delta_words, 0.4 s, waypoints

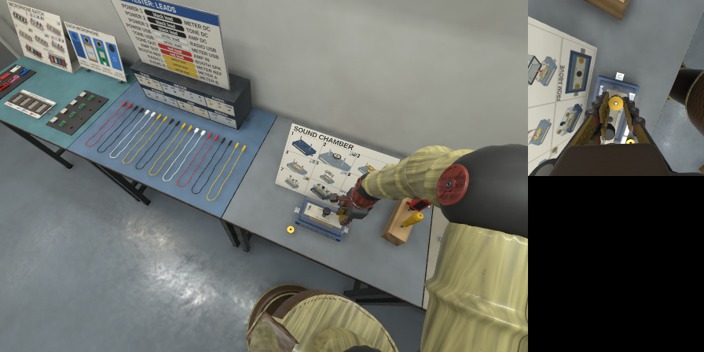R 306 871 288, 1 100 0, -12 1 -99, 27. Base. Camera 987, 0 88 47, 100 0 0

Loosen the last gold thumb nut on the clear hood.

R right 0 ccw 51 close 4 B500501500
